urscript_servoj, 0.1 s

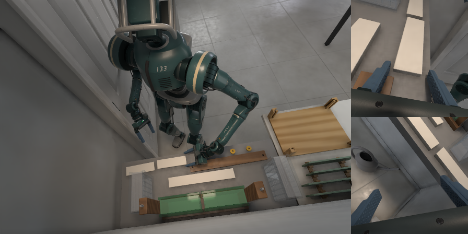R joints -27 18 -18 121 -144 50 -91, 292 -73 46, 42 60 -68, 83 5 56, 110. L joints -28 38 -7 104 -88 38 -81, 316 215 20, 47 -68 -56, -83 -56 0, 68. Torso joints 490. Base. Camera 527 436 1076, -36 -34 -87, -46 88 -16
servoj([-0.4778, 0.3151, -0.3176, 2.1085, -2.5211, 0.8707, -1.5852]) # right
rq_move(0) # right
servoj([-0.4926, 0.6589, -0.1194, 1.8105, -1.5372, 0.6705, -1.4122]) # left
rq_move(97) # left
set_torso([0.490])
set_base([0.000, 0.000, 0.0000])

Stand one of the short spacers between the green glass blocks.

servoj([-0.4779, 0.3147, -0.3175, 2.1112, -2.5226, 0.8730, -1.5837]) # right
servoj([-0.4914, 0.6523, -0.1229, 1.7993, -1.5340, 0.6713, -1.4207]) # left
rq_move(160) # left
set_base([0.000, 0.000, 0.0001])
